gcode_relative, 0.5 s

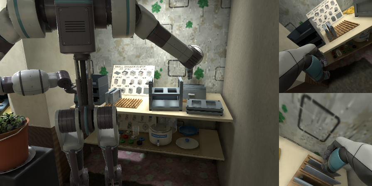R 675 -823 921, 0 2 -100, 89 -46 -1, 14, tips 21 41 153, 30 75 155, 6 76 155. L 355 97 819, 0 -1 -100, -94 35 -1, 26, tips 21 -35 153, 30 -81 155, 6 -81 155. Base. Camera -930 -115 1253, 95 -15 -27, -16 -99 -3

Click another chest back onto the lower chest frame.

T1 G91 G1 X-3.1 Y-22.7 Z-20.8 A0.3 B0.0 C0.0 S13.9
T2 G91 G1 X0.0 Y0.0 Z0.0 A0.0 B0.0 C0.0 S25.9
